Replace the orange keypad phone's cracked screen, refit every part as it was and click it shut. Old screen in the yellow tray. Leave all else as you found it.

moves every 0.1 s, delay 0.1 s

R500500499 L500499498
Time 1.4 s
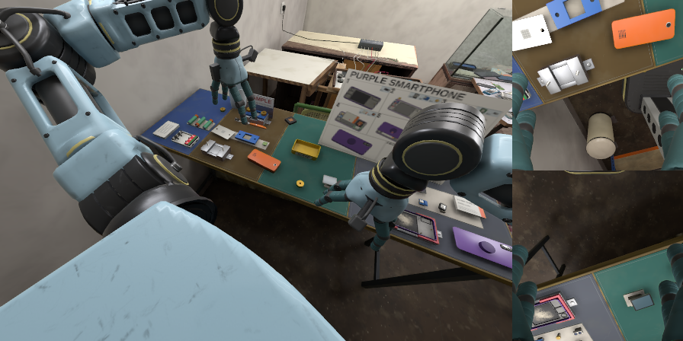C553 R551586287500600500429500571112t519434631i519566631m481566631r481434631e603540232 L484568361500600500571500429112t519566631i519434631m481434631r481566631e418524323 E546553

L500500498
Re500499500 Le500498501
Re501496500 Le499496501
R500500498e501494500 Le499493502
Re501491500 Le498490502
Re501489500 Le498487502
Re501487500 Le498484502
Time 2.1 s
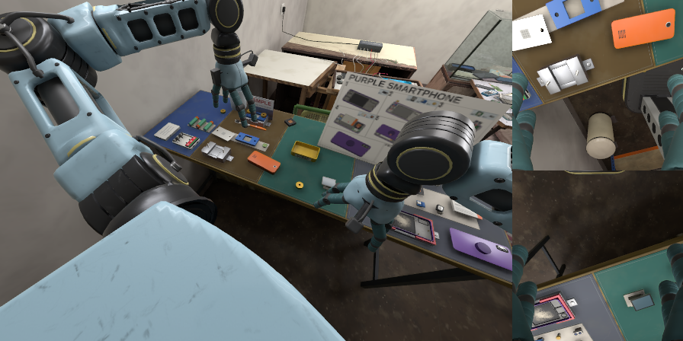C553 R551589287500600500429500571112t519434631i519566631m481566631r481434631e604542232 L484572361500600500571500429112t519566631i519434631m481434631r481566631e417525324 E546553

Re501486500 Le498481501
Re501486500 Le499479501
Re500486500 Le499479501
Re500486500 Le499479502
Re500485500 Le500478502
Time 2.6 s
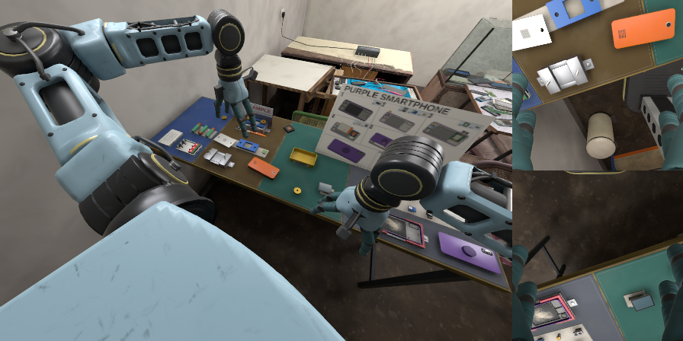C553 R551599287500600499429500571112t519434631i519566631m481566631r481434631e604546231 L484582361500600499571500429112t519566631i519434631m481434631r481566631e417528324 E546553

Re500486500 Le500479502
Re500487500 Le501481502
R500499499e499490500 Le500485502
Re499491501 L500498499
hold
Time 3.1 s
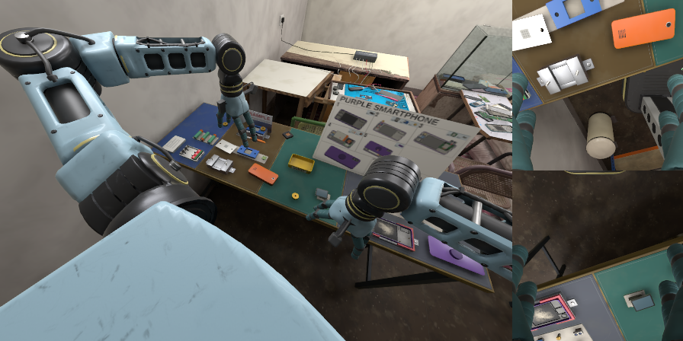C553 R551609287500600499429500571112t519434631i519566631m481566631r481434631e604551231 L484591361500600499571500429112t519566631i519434631m481434631r481566631e417529325 E546553

hold
hold
hold
B501501503
B507503513
B516506529
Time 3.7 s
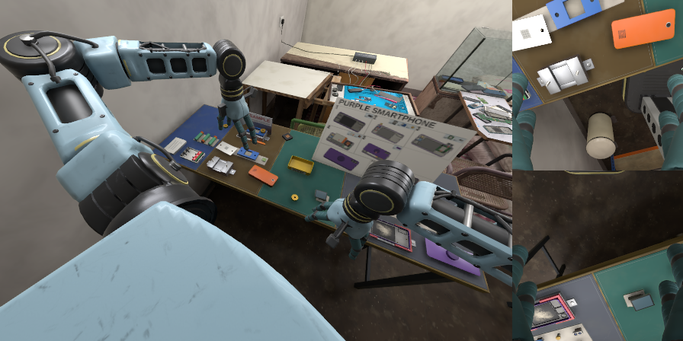C553 R551611287500600500429500571112t519434631i519566631m481566631r481434631e604551232 L484593361500600500571500429112t519566631i519434631m481434631r481566631e417530325 E546553

B525510546
B532514560
B536517568
B537518571
L498499498 B536517569
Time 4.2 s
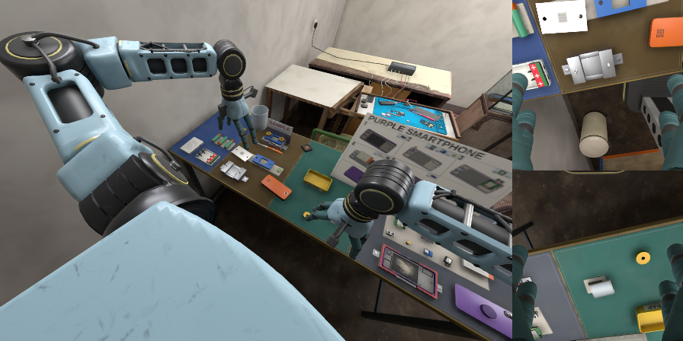C553 R551611287500600500429500571112t519434631i519566631m481566631r481434631e603551232 L484593362500600500571500429112t519566631i519434631m481434631r481566631e416530325 E546553

B532515561
B526512549
B517508533
B508503516
hold
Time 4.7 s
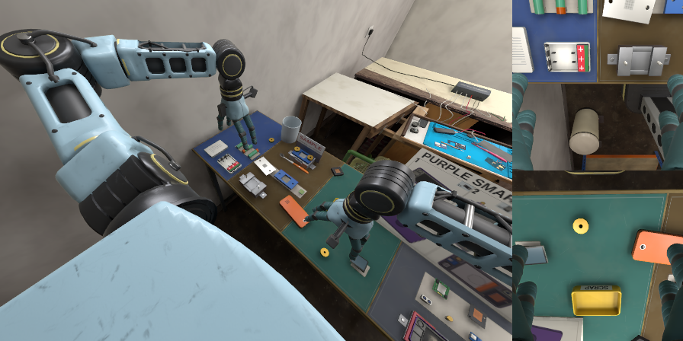C553 R551611286500600499429501571112t519434631i519566631m481566631r481434631e604551230 L483593361500600499571499429112t519566631i519434631m481434631r481566631e416529323 E546553

hold
hold
hold
hold
hold
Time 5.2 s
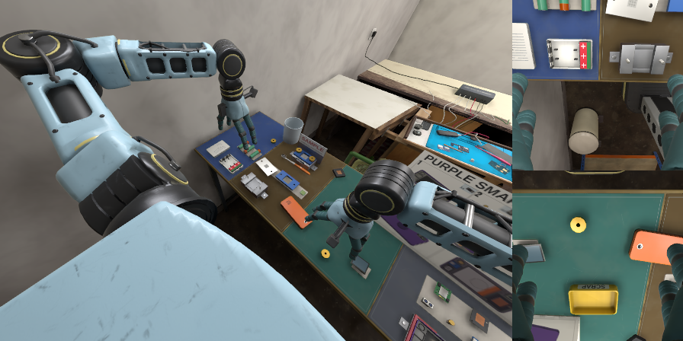C553 R551611287500600500429500571112t519434631i519566631m481566631r481434631e604551232 L484593361500600500571500429112t519566631i519434631m481434631r481566631e417530325 E546553

hold
hold
E493500
E472501
E439502
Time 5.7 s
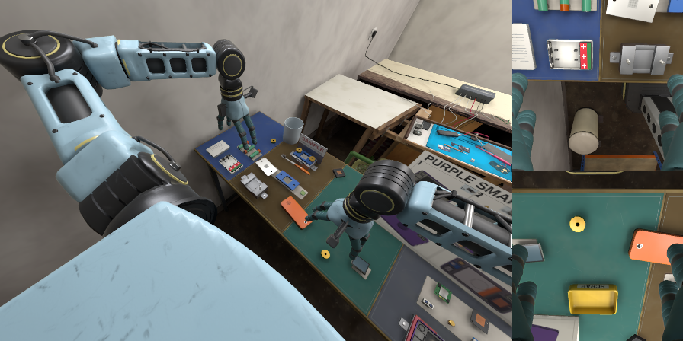C553 R551611287500600500429500570112t519434631i519566631m481566631r481434631e604551232 L483593361500600500571500430112t519566631i519434631m481434631r481566631e416530324 E545553

E405504
E379505
E370505
E379505
E405504
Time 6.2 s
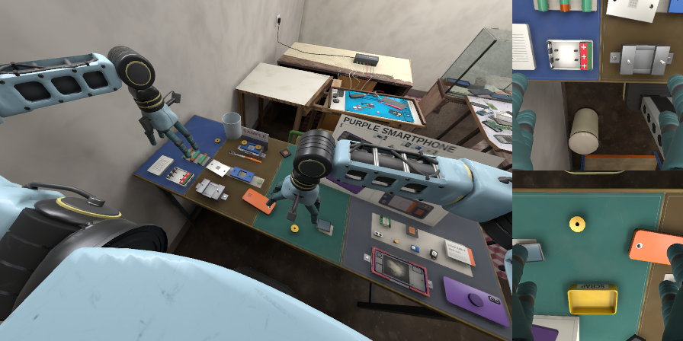C554 R522610304500600500405500532112t519434631i519566631m481566631r481434631e594551278 L428593340500600500595500468112t519566631i519434631m481434631r481566631e385529278 E519554

E442502
hold
hold
hold
hold
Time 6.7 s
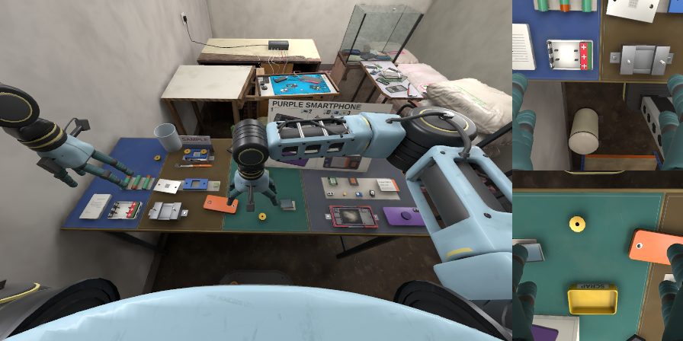C554 R498610307500600500400500499112t519434631i519566631m481566631r481434631e574551305 L397593311500600500600500501112t519566631i519434631m481434631r481566631e376529237 E500555

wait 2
R499500500500494500500t500507500i500493500m500493500r500507500
R497501501500486500500t500512500i500488500m500488500r500512500
R493502503500476500500t500511500i500489500m500489500r500511500
R491503504500467500500t500509499i500490499m500490499r500510499
R489503505500462500500t500506501i500490502m500490502r500510502
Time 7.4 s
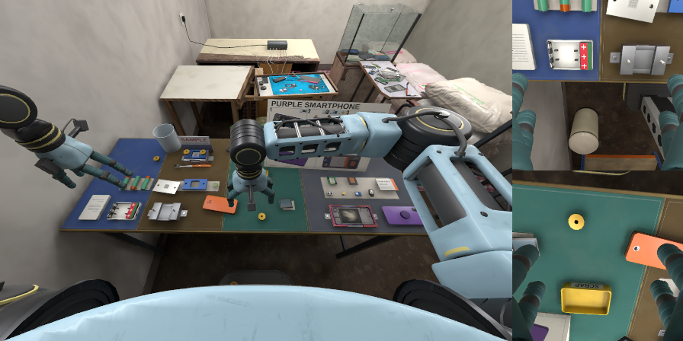C554 R496610307500600500401500487095t519445631i519556632m481556632r481444632e573551306 L397593310500600500600500501112t519566631i519434631m481434631r481566631e376529237 E500555

R488503505500459501500t500503500i500497500m500497500r500503500
R488503505500458501500t500509501i500488501m500488501r500512501
R488503505501457501500t500518499i500475498m500475498r500525498
R488503505501457500500t500503500i500496500m500496500r500504500e485497502
R487503505501457500500t500492499i500509499m500509499r500491499 Le500501502
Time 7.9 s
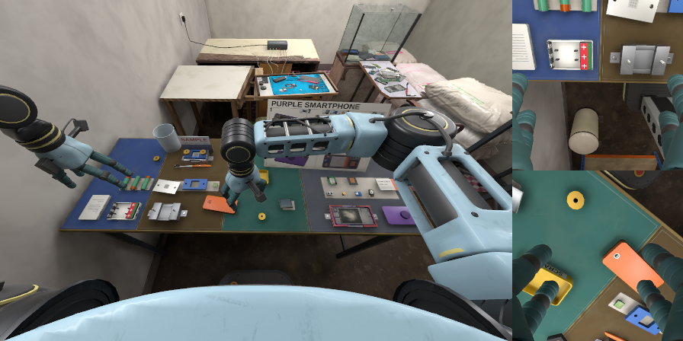C554 R492612310500600499422500438067t519458632i519541632m481541632r481459632e568552306 L397593310500600500600500501112t519566631i519434631m481434631r481566631e376529237 E500555

R487503505500457500500
R488502505500459501500i500510499m500510499r500490499
R491502504500465501500
R493502503501473501500
R496501502501483500500
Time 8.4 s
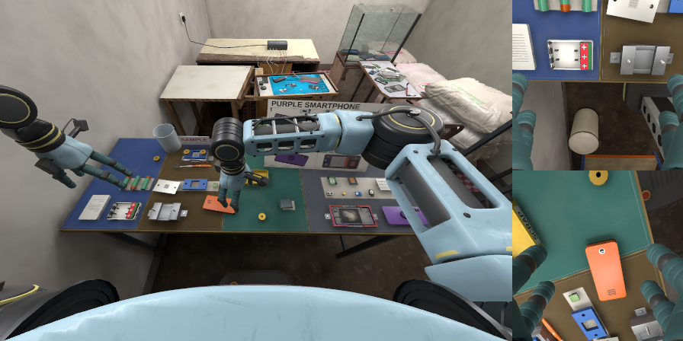C554 R487613312500600499468500405082t519450631i519549631m481549631r481451631e563551307 L397593310500600500600500501112t519566631i519434631m481434631r481566631e377529237 E500555

hold
hold
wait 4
R502499498
hold
hold
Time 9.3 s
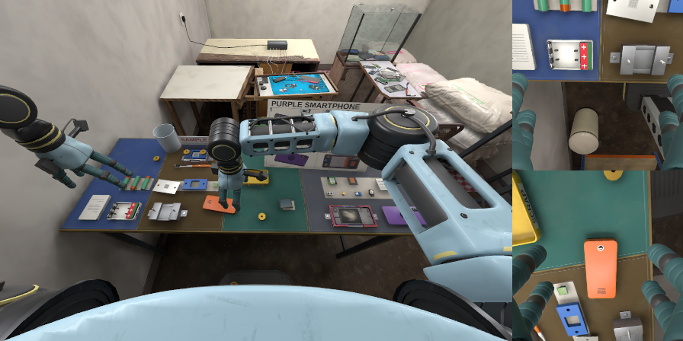C554 R485614313500600500482500402083t519450631i519549631m481549631r481451631e561551307 L397593310500600500600500501112t519566631i519434631m481434631r481566631e377529237 E500555

hold
hold
R497509499t500506500i500495500m500495500r500505500
R492520499
R485536500500499501500
R481546500500498501500t500505500i500495500m500495500r500505500
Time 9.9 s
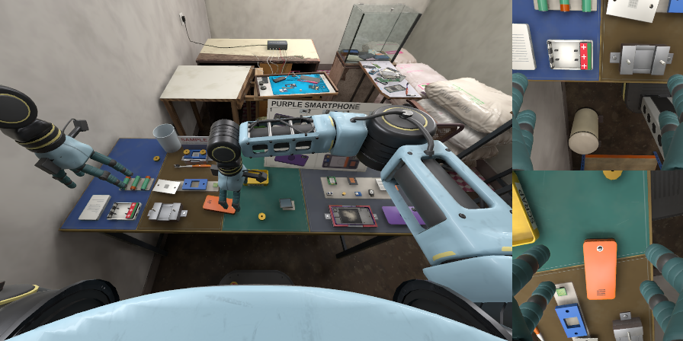C554 R484616312500600500482500402076t519454631i519547631m481547631r481453631e560552307 L397593310500600500600500501112t519566631i519434631m481434631r481566631e376529237 E500555

R481546500t500505500i500495500m500495500r500505500
R484539500
R490525500t500507500i500489500m500489500r500511500
Rt500501500i500499500m500499500r500501500
Rt500499500
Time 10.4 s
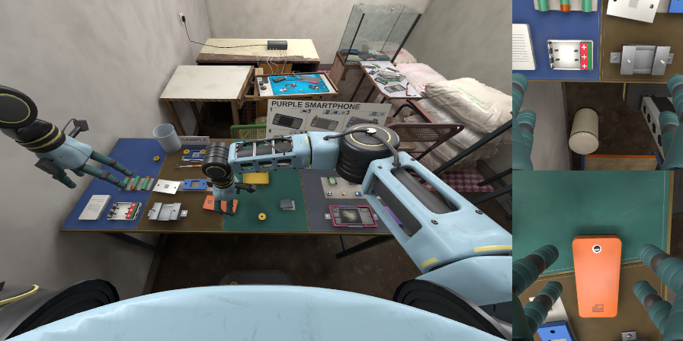C554 R478632313500600500484500401062t519461631i519540631m481540631r481460631e553561305 L397593310500600500600500501112t519566631i519434631m481434631r481566631e377529237 E500555

Ri500503500m500503500r500497500
R501500499500500500500
hold
hold
R500507499
R499515500
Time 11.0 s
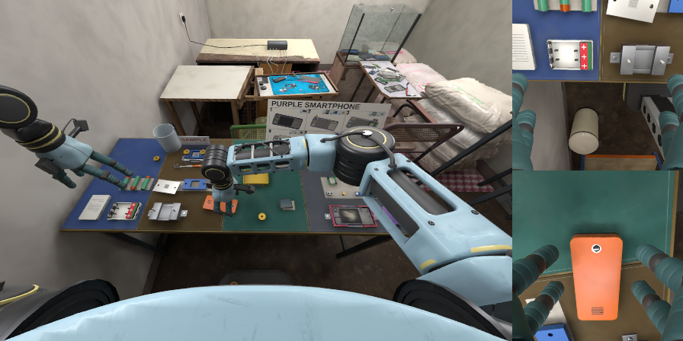C554 R477633313500600500484500401063t519460631i519540631m481540631r481460631e552561305 L397593310500600500600500501112t519566631i519434631m481434631r481566631e377529237 E500555

R499520500
R499519500
R500516499
R500513499
R501509499
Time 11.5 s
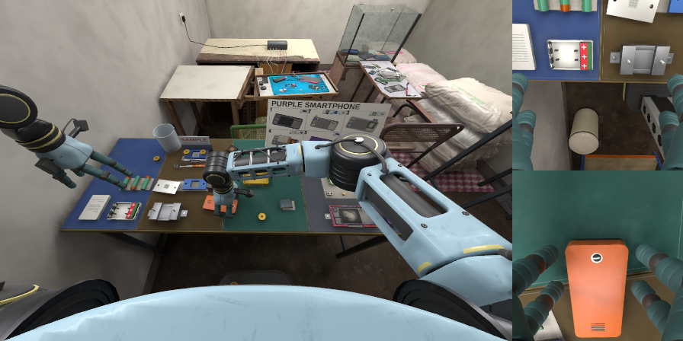C554 R477640313500600500484500401063t519460631i519540631m481540631r481460631e550565304 L397593310500600500600500501112t519566631i519434631m481434631r481566631e377529237 E500555

hold
hold
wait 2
Rt500511500i500489500m500489500r500511500
Rt500507500i500490499m500490499r500510499
Rt500504500i500497500m500497500r500504500
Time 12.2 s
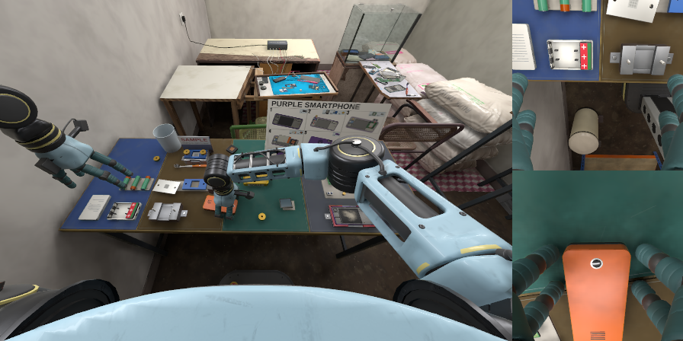C554 R477642313500600500484500401060t519462631i519538631m481538631r481462631e550566303 L397593310500600500600500501112t519566631i519434631m481434631r481566631e377529237 E500555

Rt500501500i500498500m500498500r500502500
Rt500512497i500482496m500482496r500518496
Rt500523494i500466489m500466489r500533489
Rt500528491i500459483m500459483r500541483
Ri500459483
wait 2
R501495499 L508503499500505497500t500488500i500512500m500512500r500488500
R501489499 L515507499499511493500
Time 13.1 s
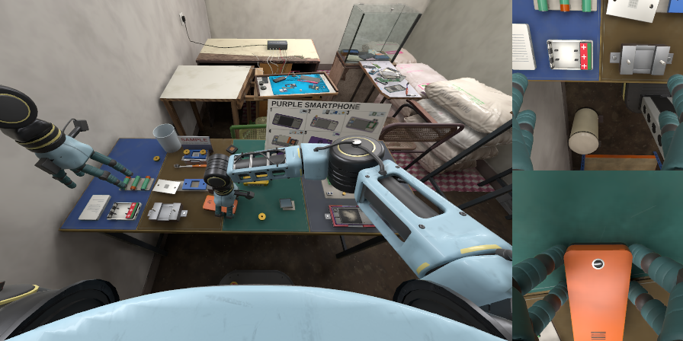C554 R477642313500600500484500401047t519469630i519532631m481532631r481469631e550566303 L397593310500600500600500501112t519566631i519434631m481434631r481566631e377529237 E500555

R506478497e508488504 L527513498499519487500t500489500i500511500m500511500r500489500
R513471493500500501500e518483506 L535517498500526483500t500489499i500510499m500510499r500490499
R530475485500500504500e539485506 L541520498501530480500t500498500i500503500m500503500r500497500
R544487479500499505500e553491503 L544521498503532478500t500489501i500518501m500518501r500482501
R543505479500499505500e550500499 L545521499505532478500t500496500i500505500m500505500r500495500
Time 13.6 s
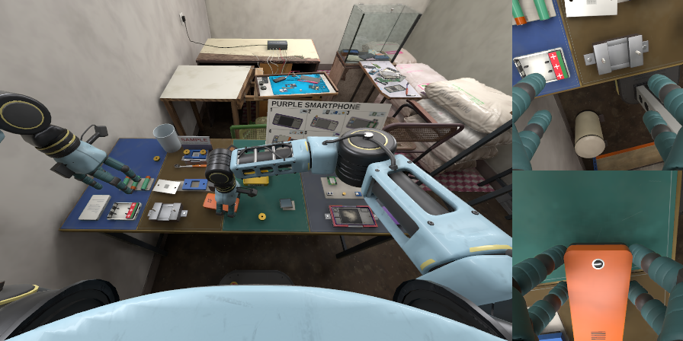C554 R480634311499600500484500401047t519469630i519532631m481532631r481469631e555562305 L407598310516599497596484476084t519549631i519449631m481449631r481551631e375535239 E500555

R533519484500500504500e534509496 L545521499507531477500
R518524490500500502500e516511496 L544522498509531477500t500492499i500512499m500512499r500488499
R507521495 L544523498510530476500t500501499i500498499m500498499r500502499
R502513497 L544523498512529476500t500502500
L545522499513528475500
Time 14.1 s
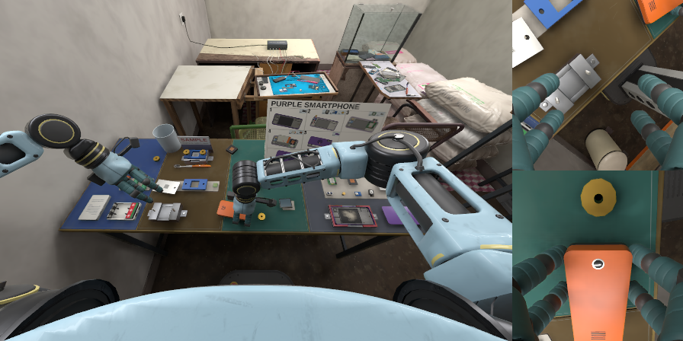C554 R491640306494600500484499401047t519469630i519532631m481532631r481469631e568563305 L425607310543590493568462437063t519541631i519461631m481461631r481539631e374547243 E500555

L545522499515527475500
L545522498517526475500i500499500m500499500
L545523498519525475500
L545523498520523475500
L545523499522522475500
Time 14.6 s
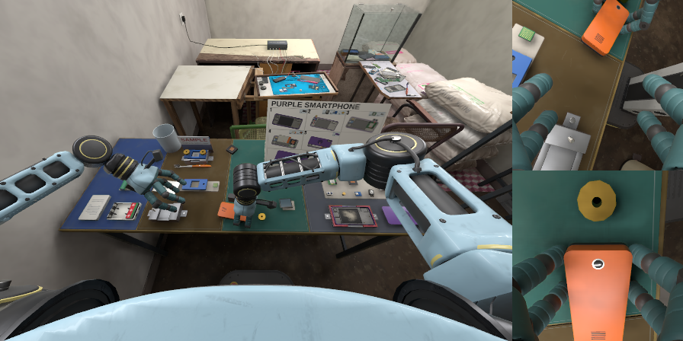C554 R491641306494600500484499401047t519469630i519532631m481532631r481469631e568564304 L443615310568573488526462411074t519545631i519455631m481455631r481545631e377563246 E500555

L545524498522520474500
L545528498523518475500
L542533498522516476500
L533535498518512482500
L522533499512507488500
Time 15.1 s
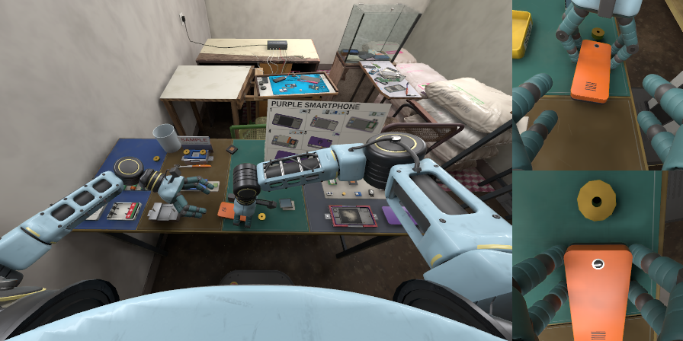C554 R491641306494600500484499401047t519469630i519532631m481532631r481469631e568564304 L460625310585550485490488401074t519545631i519455631m481455631r481545631e385582248 E500555

L512524498507503494500
hold
hold
hold
hold
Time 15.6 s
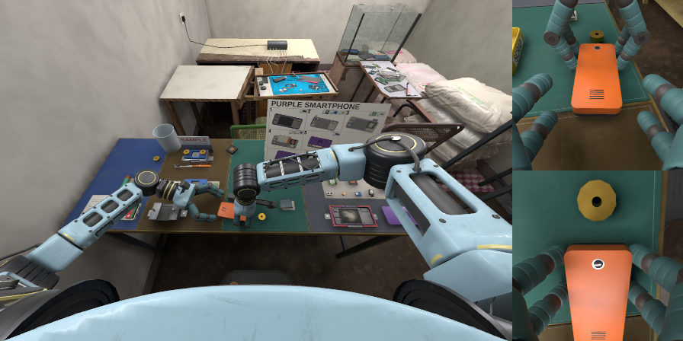C554 R491641306494600500484499401047t519469630i519532631m481532631r481469631e568564304 L466634310590542485484500401074t519545631i519455631m481455631r481545631e391591249 E500555

hold
hold
hold
hold
L501498499
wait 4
L508506498
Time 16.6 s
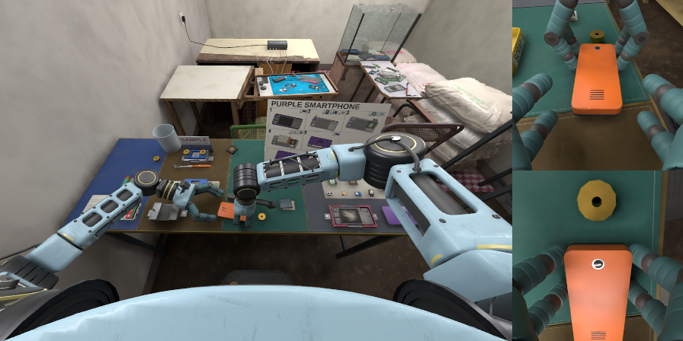C554 R491641306494600500484499401047t519469630i519532631m481532631r481469631e568564304 L466634310589542485484500401074t519545631i519455631m481455631r481545631e391590249 E500555

L515512497
L522513495
L525510495
L527506494
L525503495
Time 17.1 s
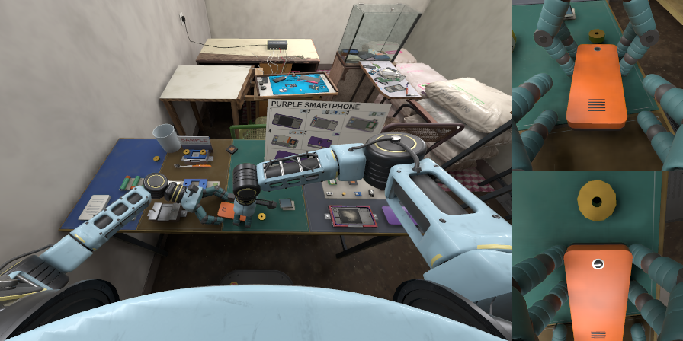C554 R491641306494600500484499401047t519469630i519532631m481532631r481469631e568564304 L472638309589542485484500401074t519545631i519455631m481455631r481545631e393593249 E500555

L518501496
hold
hold
hold
hold
Lm500514500r500486500
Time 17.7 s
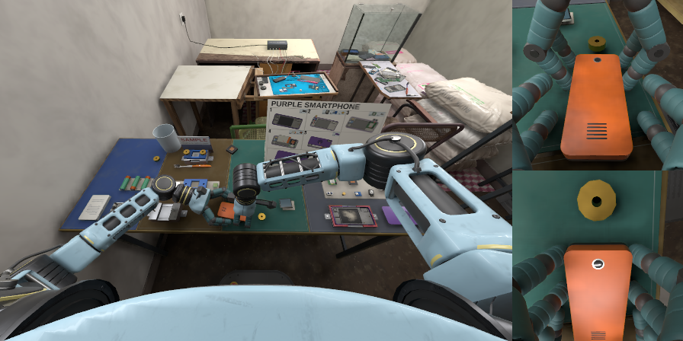C554 R491641306494600500484499401047t519469630i519532631m481532631r481469631e568564304 L477638308589542485484500401074t519545631i519455631m481455631r481545631e395595250 E500555

Lm500511501r500489501
Lm500515499r500485499
Lm500515498r500485498
Lm500515498r500485498
L501499499m500515497r500485497
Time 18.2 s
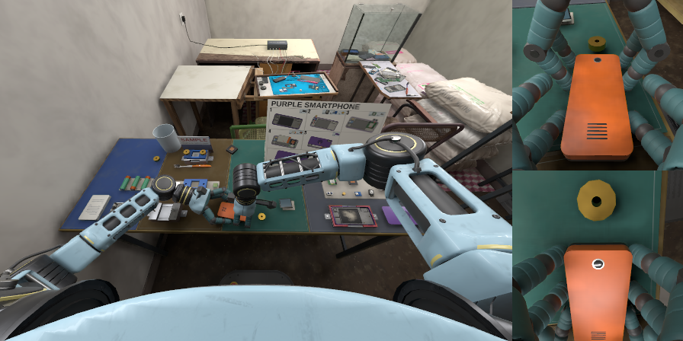C554 R491641306494600500484499401047t519469630i519532631m481532631r481469631e568564304 L477638308589542485484500401074t519545631i519455631m481468631r481532631e395595250 E500555

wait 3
R501495499
R502492499
R502491500
R501492500
R501493500
R501494499
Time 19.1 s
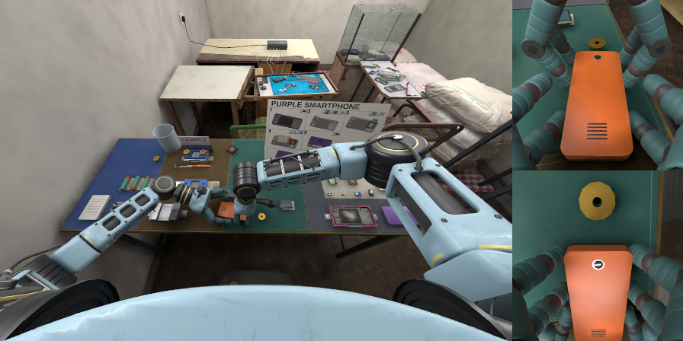C554 R491640306494600500484499401046t519469630i519532631m481532631r481469631e568563305 L478638308590542485484500401074t519545631i519455631m481468631r481532631e395595250 E500555

R501494499
Rt500525493m500459483
hold
hold
hold
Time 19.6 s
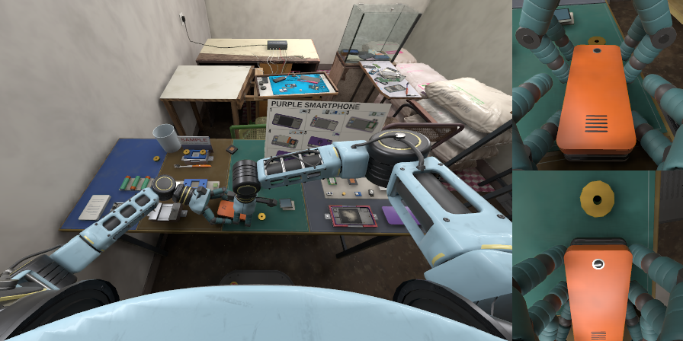C554 R491638306494600500484499401046t519469630i519532631m481532631r481469631e568563305 L477638308589542485484500401074t519545631i519455631m481467631r481532631e395595250 E500555

R501498499
R502493499
R507480498
R513467498
R523456500500502500500
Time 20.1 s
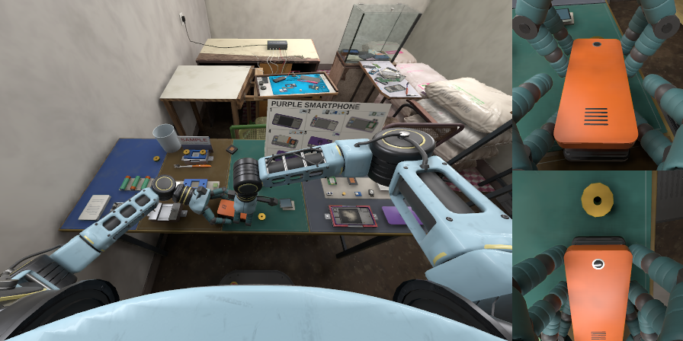C555 R492635306493600500484499401046t519469630i519532631m481532631r481469631e569562305 L477638308589542485484500401074t519545631i519455631m481467631r481532631e395595249 E500555

R533452504499505500500
R545462512499510499500
R554477520499515499500e547482486
R560490527499518498500
R563496530498520498500
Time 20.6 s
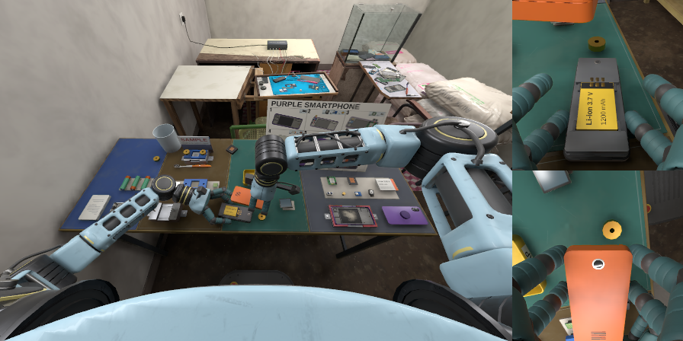C554 R507620310494600501473499404046t519469630i519532631m481532631r481469631e583554303 L477638308589542485484500401074t519545631i519455631m481467631r481532631e395595250 E500555

R564498532498521498500
R564499532499521498500
R564500532499521498500
R564501531499521497500
R562505531499520497500
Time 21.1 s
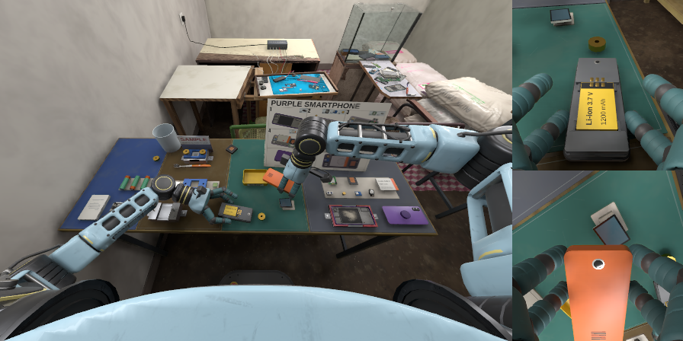C554 R531620323496600500448498415046t519469630i519532631m481532631r481469631e601551293 L477638308589542485484500401074t519545631i519455631m481467631r481532631e395595250 E500555

R558513529500519498500e518500483
R544530521500515498500
R528545513
R513551505
R505546501 L500500499
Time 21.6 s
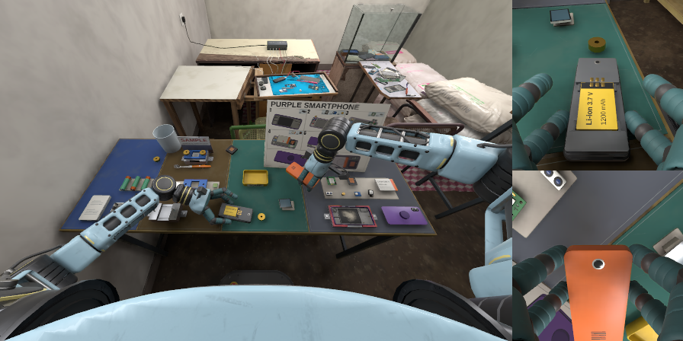C554 R549630333498600499431498428047t519469630i519532631m481532631r481469631e608553287 L477639308589542485484500401074t519545631i519455631m481467631r481532631e395596250 E500555

R501535499
R500524499
R499514498
R499506499
hold
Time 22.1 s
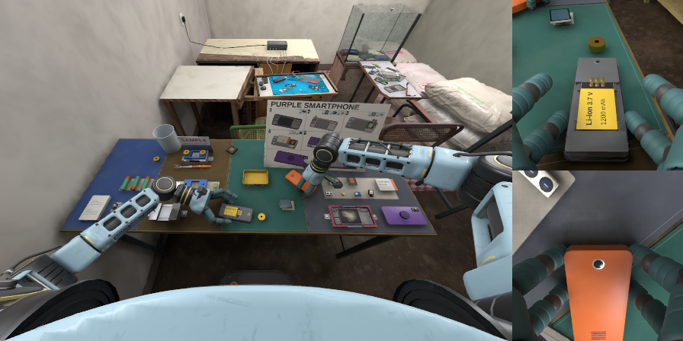C554 R550642333498600500431499428047t519469630i519532631m481532631r481469631e606559288 L477639308589542485484500401074t519545631i519455631m481467631r481532631e395596249 E500555

hold
Rt500519495i500468489m500468489r500530490
Rt500507499i500488498m500488498r500511498
Rt500499500i500501500m500501500r500499500
Rt500497500i500503500m500503500r500497500
Rt500495500i500505500m500505500r500495500
Rt500492500i500506500m500506500r500492500
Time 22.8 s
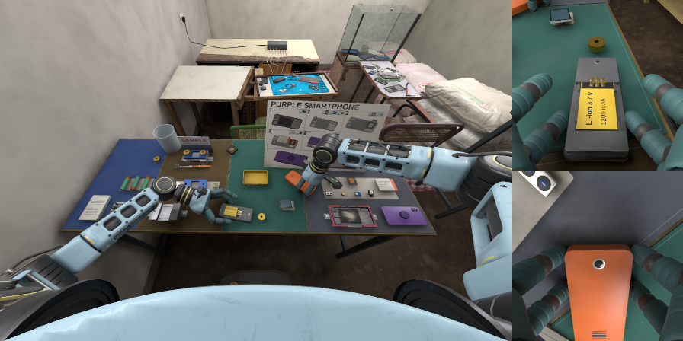C554 R550642333498600500431499428052t519467630i519535631m481535631r481467631e606559288 L477639308589542485484500401074t519545631i519455631m481467631r481532631e395596250 E500555

Rt500493501r500491500
Rt500495501i500503500m500503500r500491500
Rt500497501i500501500m500501500
Rr500499500
Rt500497500r500502500
hold
R501498499r500502500
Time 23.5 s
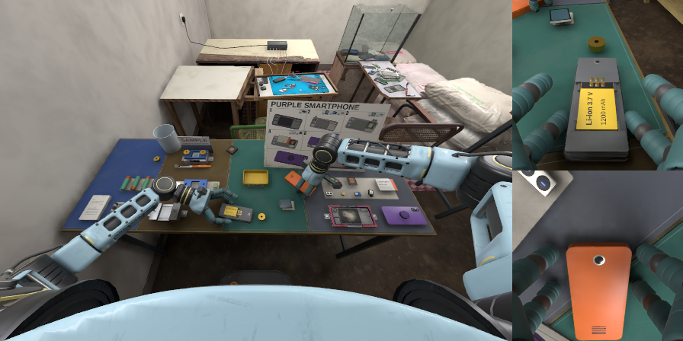C554 R550642333499600500431499428064t519460631i519540631m481540631r481459631e606559288 L477639308589542485484500401074t519545631i519455631m481467631r481532631e395596250 E500555

R501490499
R499480498
R490472494500497500500t500502500
R478470488500493501500
R462477479500488501500e489491512
R450486473501484501500
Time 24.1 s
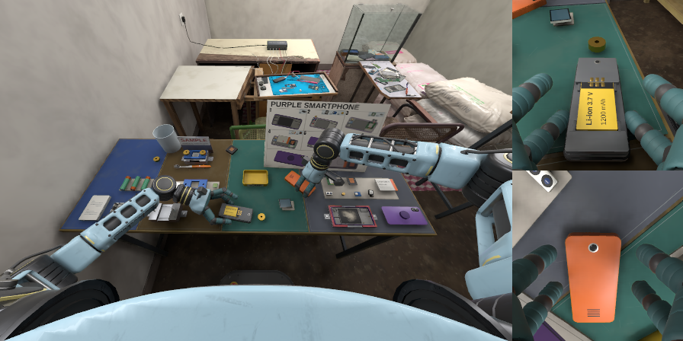C554 R548635332498600500432499426064t519459631i519540631m481540631r481459631e607557288 L477639308589542485484500401074t519545631i519455631m481467631r481532631e395596250 E500555

R443494468501481501500
R440498467501480502500
R439499466500480502500
R438500466500480502500
R438499466501479502500
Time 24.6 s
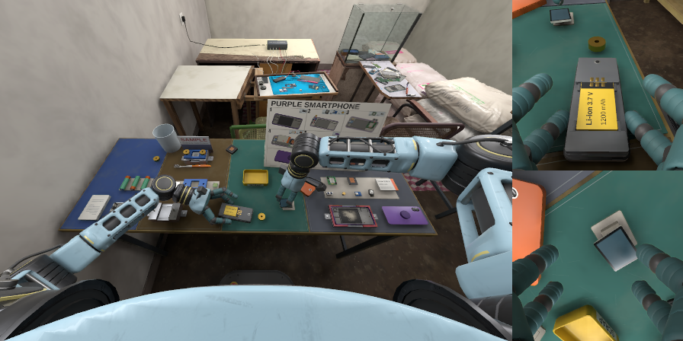C554 R527631321497600501452499412064t519460631i519540631m481540631r481460631e598556295 L477638308589542485484500401074t519545631i519455631m481467631r481532631e395595250 E500555

R438500466501480502500e455506521
R438501469501481502500e450507519
R440503473501483502500e448507516
R448506481501488502500e452507512
R459507489500492501500e462508507
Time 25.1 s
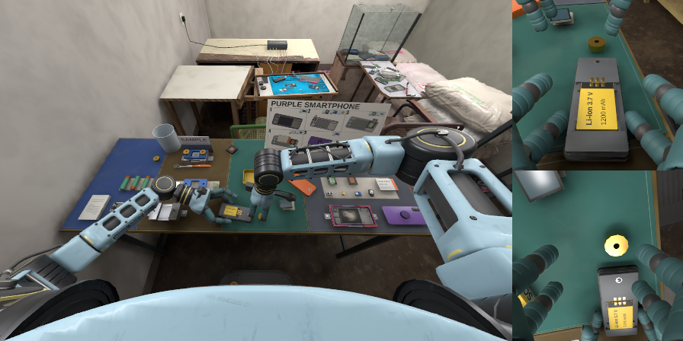C554 R502632308495600500477499403064t519460631i519540631m481540631r481460631e579559303 L477638308589542485484500401074t519545631i519455631m481467631r481532631e395595250 E500555

R475506495e477507503
R488503499500499501500e488504501
hold
hold
hold
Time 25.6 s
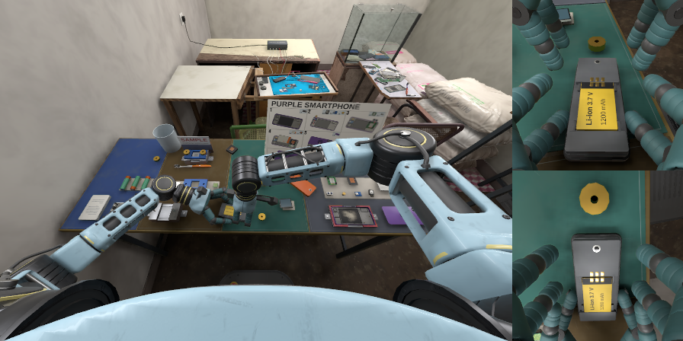C554 R492634306494600500483499401064t519460631i519540631m481540631r481460631e569561305 L478639308589542485484500401074t519545631i519455631m481467631r481532631e395595250 E500555

hold
R501508499
R500515499
R500519499
R500517499501499501500
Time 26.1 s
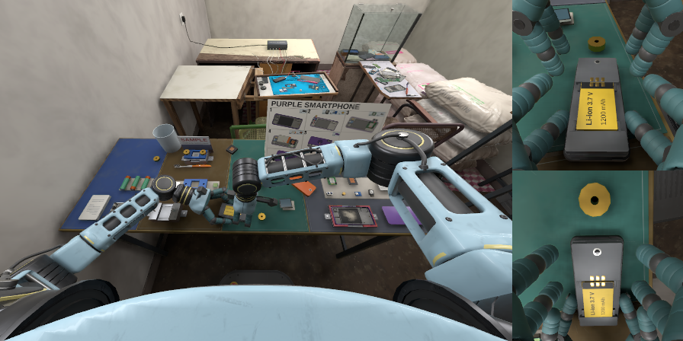C554 R491637306494600500483499401064t519460631i519540631m481540631r481460631e569562305 L477638308589542485484500401074t519545631i519455631m481467631r481532631e395595250 E500555

R500512499
hold
R501502499
hold
hold
Rt500512500i500488500m500488500r500512500
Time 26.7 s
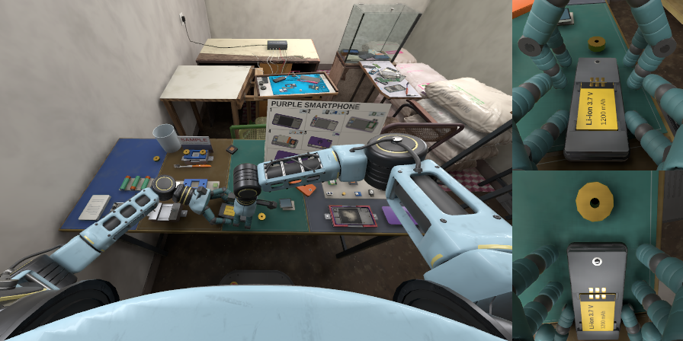C554 R491641306493600501484500401064t519460631i519540631m481540631r481460631e569565304 L477638308589542485484500401074t519545631i519455631m481467631r481532631e395595250 E500555

hold
Rt500512500i500488500m500488500r500512500
Rt500502499i500496499m500496499r500504499
Rt500509497i500485496m500485496r500514497
Rt500517495i500473491m500473491r500526492
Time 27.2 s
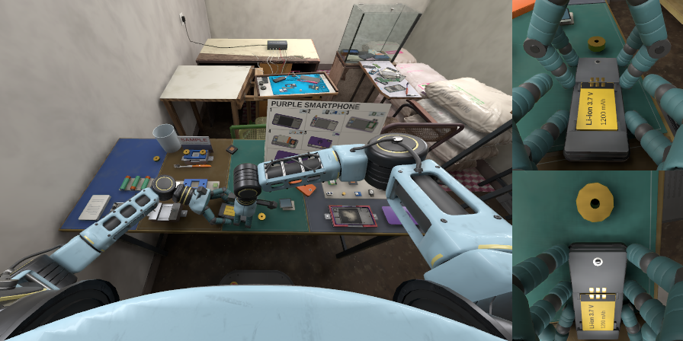C554 R491641306493600501484500401044t519470631i519530631m481530631r481470631e569565304 L477638308589542485484500401074t519545631i519455631m481467631r481532631e395595250 E500555

Rt500521494i500468489m500468489r500531490
Ri500470489
Rm500470489
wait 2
R501497499
R501494499
R501492499
R501491499
R501492499
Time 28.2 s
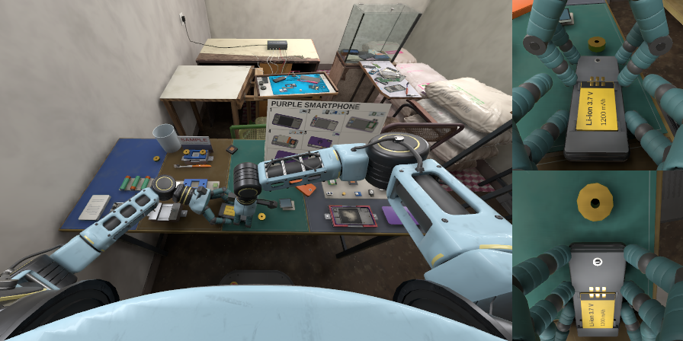C554 R491639306493600501484500401041t519472630i519529630m481529631r481471631e569564304 L478638308589542485484500401074t519545631i519455631m481467631r481532631e395595250 E500555

R501492499
R502494499i500469489m500477492r500526490
R502495499t500520494m500480493r500520493
hold
hold
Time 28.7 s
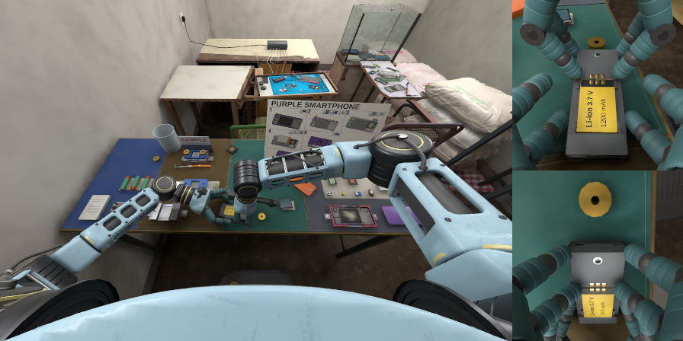C554 R491637306493600501484500401041t519472630i519529630m481522629r481478630e569563304 L478638308590542485484500401074t519545631i519455631m481468631r481532631e395596250 E500555

hold
hold
R501503499
R501506499
R501506499
